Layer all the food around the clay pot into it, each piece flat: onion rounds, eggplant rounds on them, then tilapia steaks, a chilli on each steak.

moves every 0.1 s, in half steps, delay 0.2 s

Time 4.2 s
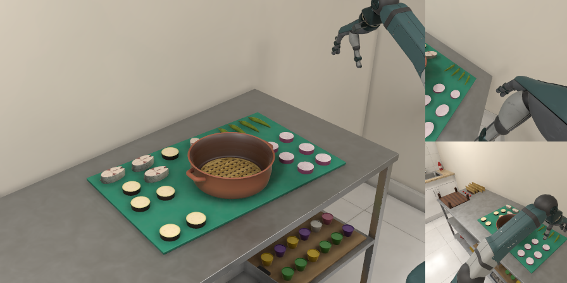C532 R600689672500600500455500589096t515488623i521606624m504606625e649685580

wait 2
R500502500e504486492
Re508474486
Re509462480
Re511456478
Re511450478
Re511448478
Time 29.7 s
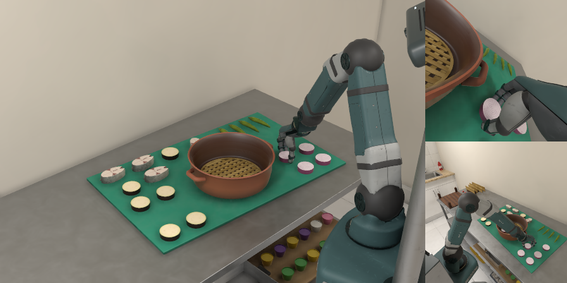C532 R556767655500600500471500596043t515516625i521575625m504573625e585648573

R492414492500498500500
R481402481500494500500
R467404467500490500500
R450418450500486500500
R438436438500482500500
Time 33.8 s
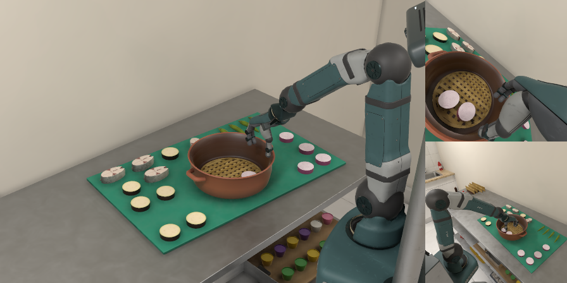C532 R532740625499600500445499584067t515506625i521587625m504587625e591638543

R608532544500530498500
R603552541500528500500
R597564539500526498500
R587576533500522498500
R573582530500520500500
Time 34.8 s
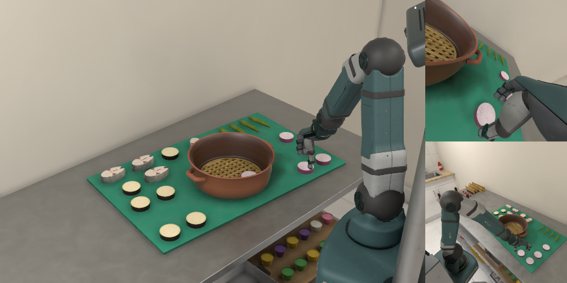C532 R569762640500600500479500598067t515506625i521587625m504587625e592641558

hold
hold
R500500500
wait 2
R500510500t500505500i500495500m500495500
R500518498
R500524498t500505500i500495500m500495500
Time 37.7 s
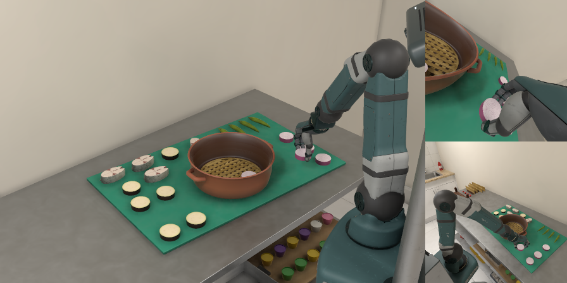C532 R566753639500600500475500597045t515515624i521576625m504575625e592640552

R399446469500474500500
R391460468500472500500
R387470466498472500500t502508500i499495500
R383478464498472500500
R381488462500472502500
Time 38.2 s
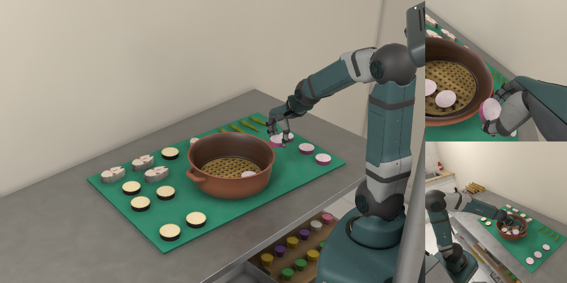C532 R543738632500600501454500589045t515515624i521576625m504575625e593638542

R381498462500472502500
R381506462500472502500
R383518464500474500500
R387526464500476502500t499508499
R403532467500482502500
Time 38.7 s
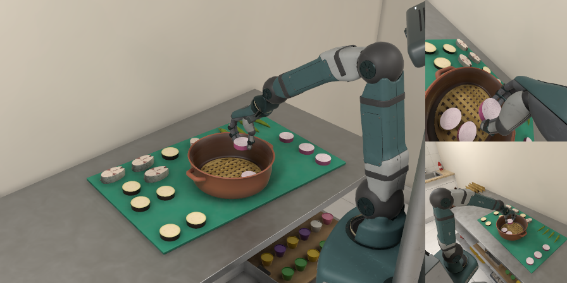C532 R514736623501600500434500575045t517515625i521576625m504575625e588639546

R425532472500486502500
R449526482500492502500
R468518489500494502500
R484510493
R494504496
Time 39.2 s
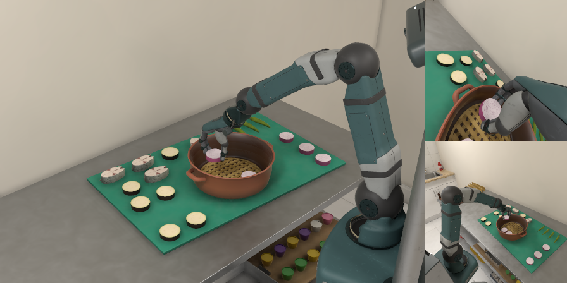C532 R496743618500600500424500565045t516515625i521576625m504575625e576642553

hold
hold
R500522500
R500546500
R500568500
R500576502
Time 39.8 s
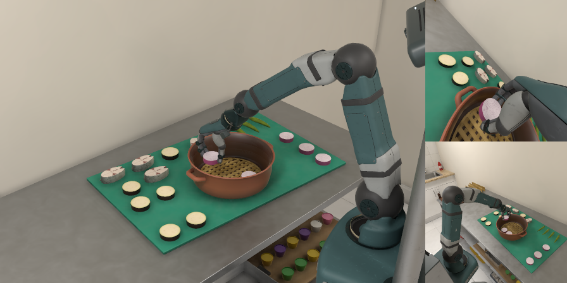C532 R494745617499600501424499565045t516515625i521576625m504575625e574643554

R500572500
R502562500
R502540500
R500522500
hold
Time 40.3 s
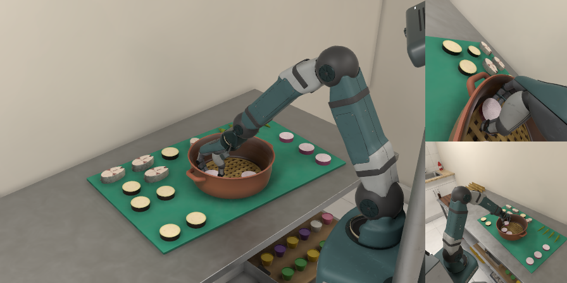C532 R494762617500600500424500565045t516515625i521576625m504575625e566648561

R500502500
hold
hold
R500498500t500504500i500497500m500499500
R500496500t500499500i500499500m500499500
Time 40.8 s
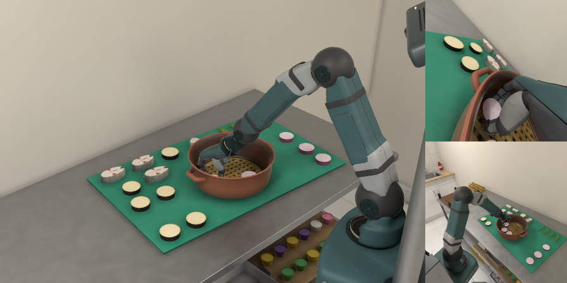C532 R494765617500600500424499565045t515515625i521576625m504575625e565649562

R500490500t500498500i500502500m500502500
R500484500t500496500i500504500m500504500
R500472500t500491500i500511500m500512500
R502460502i500510500m500511500
R516442509500504500500t500496500
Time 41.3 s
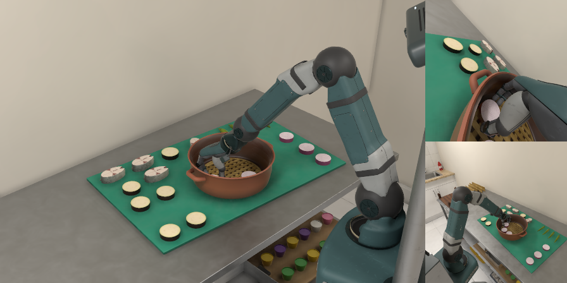C532 R494763617500600500424499565050t515512625i521578626m504577625e566648561

R533428521498508500500
R555430536498514500500
R572442548500518500500
R586458555500522500500
R592468559500524498500
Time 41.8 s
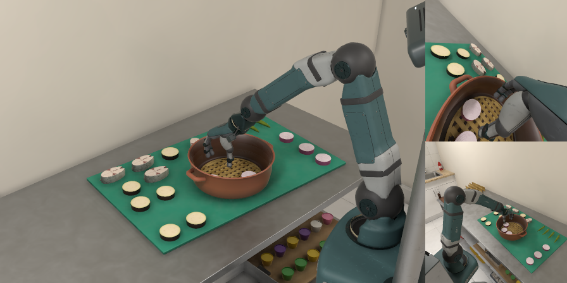C532 R502747622500600500429500570067t515506625i521588626m504588625e575643555

R594478563500524498500
R596486565500526498500
R598492565500526500500
R600496563500526500500
R600502563500526498500
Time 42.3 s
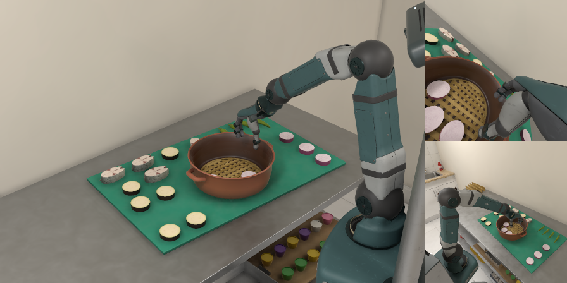C532 R524741637499600500445500584067t515506625i521588626m504588625e584641553

R600508565500526498500
R600514565500524498500
R600518565502524498500
R598526563502524500500
R596534561500524500500
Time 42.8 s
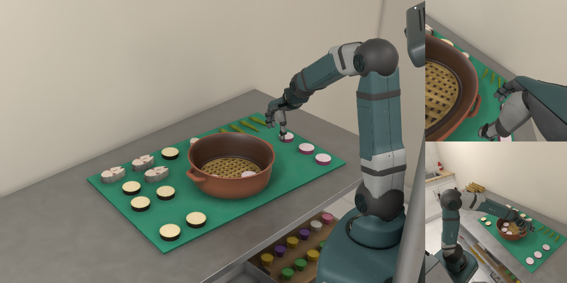C532 R548742652500600500465500594067t515506625i521588626m504588625e588641556

R592546557500522500500
R584554553502518498500
R567566542502514498500
R549570530500510500500
R529560515500506500500
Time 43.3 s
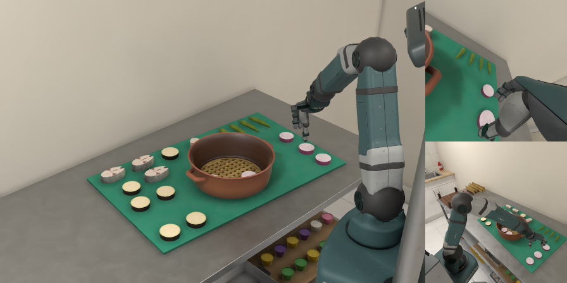C532 R570752666500600500483500599067t515506625i521588626m504588625e590645568

R512540506
R504520500
R502510500
hold
hold
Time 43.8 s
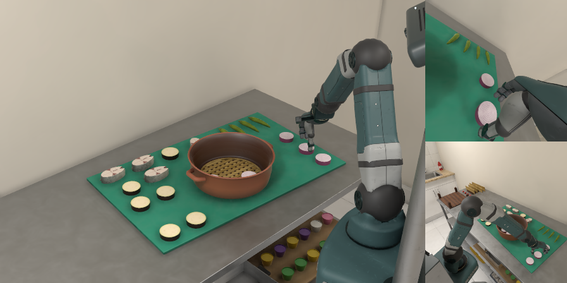C532 R574763669500600500487500599067t515506625i521588626m504588625e591650578

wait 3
R500508500t500503500i500496500m500495500
R500518500
R500524500i500496500m500495500
R500520500t500502500i500496500m500495500
R500512500t500503500i500496500m500495500
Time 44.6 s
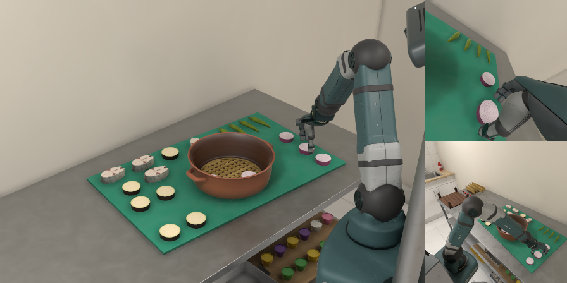C532 R575765669500600500487500599064t515507625i521586626m504585625e591650579

Ri500495500m500495500
Rt500503500i500495500m500495500
Rt500503500i500495500m500495500
Rt500504500i500495500m500495500
R500500500t500499500i500495500m500498500
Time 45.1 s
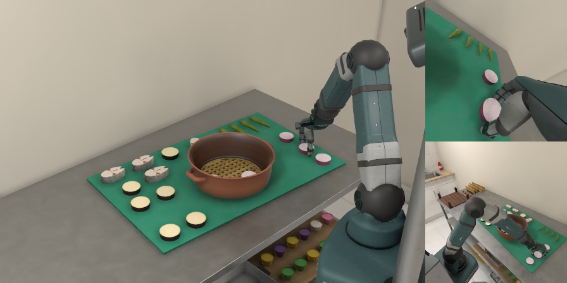C532 R575768669500600500487500599052t515511625i521578626m504577625e590652581

Rt500501500i500499500
Rt500506499i500497499
Rt500510499i500496499m500498499
Rt500508499
Rt500509499i500494499m500495499
hold
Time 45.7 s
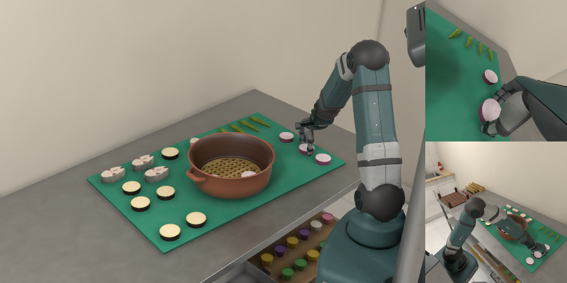C532 R575768669500600500487500599047t515513625i521575625m504574625e590652581

hold
R500494500
R500486500
R498474500
R494462496500498500500
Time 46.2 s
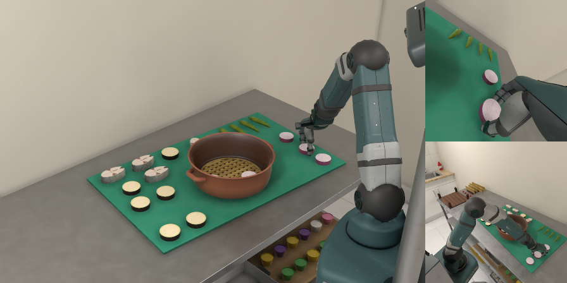C532 R575768669500600500487500599045t515513624i521574625m504573625e590651581

R480442487500494500500
R461426473500490500500
R439424462500486500500
R424432454500482500500
R414442449500480500500
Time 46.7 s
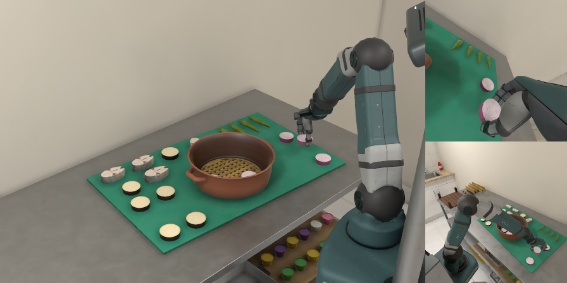C532 R571756666500600500483500599045t515513624i521574625m504573625e590647572

R408450445500478500500
R404460441498476500500
R402470439498476500500
R400484439500476502500
R400496439500476502500
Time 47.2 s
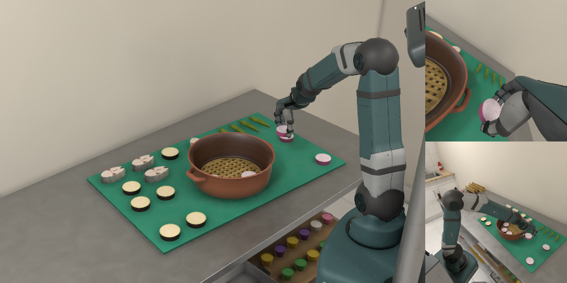C532 R550742654500600500466500594045t515513624i521574625m504573625e588641558

R412510449498478500500
R431520458498482500500
R453520472500488500500
R471514481500494502500
R486508490
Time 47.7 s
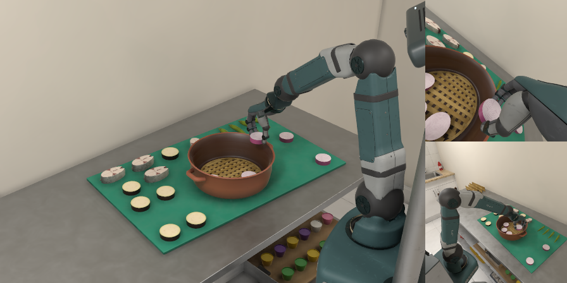C532 R530741641501600500449500586045t515513624i521574625m504573625e585641554

hold
hold
hold
R500522500
R500546500
